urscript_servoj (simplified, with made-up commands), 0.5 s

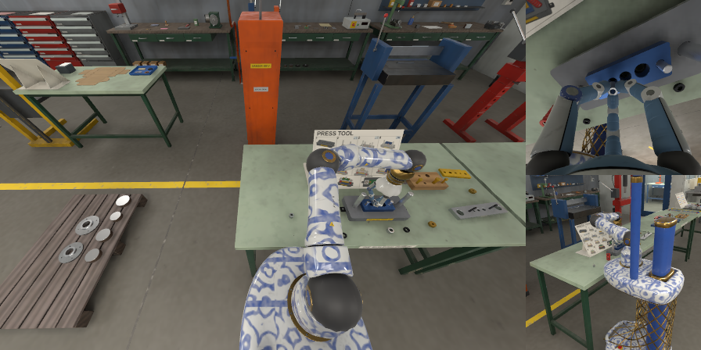R joints -1 77 -83 91 77 83 55, 437 -352 931, 0 0 -100, -80 -60 0, 10, tips 0 -13 146, 10 6 146, -12 6 146. Torso joints 583. Base. Head 0 50. Camera 17 151 1603, 65 0 -76, 0 -100 0
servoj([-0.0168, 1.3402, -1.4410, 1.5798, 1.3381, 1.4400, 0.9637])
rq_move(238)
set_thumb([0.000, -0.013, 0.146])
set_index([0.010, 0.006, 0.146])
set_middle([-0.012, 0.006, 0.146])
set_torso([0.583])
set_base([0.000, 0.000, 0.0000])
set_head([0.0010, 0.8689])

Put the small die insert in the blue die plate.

servoj([-0.0182, 1.3519, -1.4227, 1.5892, 1.3511, 1.4190, 0.9585])
rq_move(255)
set_thumb([0.000, 0.001, 0.138])
set_index([-0.008, -0.004, 0.134])
set_middle([0.007, -0.005, 0.134])
set_base([0.000, 0.000, 0.0001])
set_head([-0.0008, 0.8688])
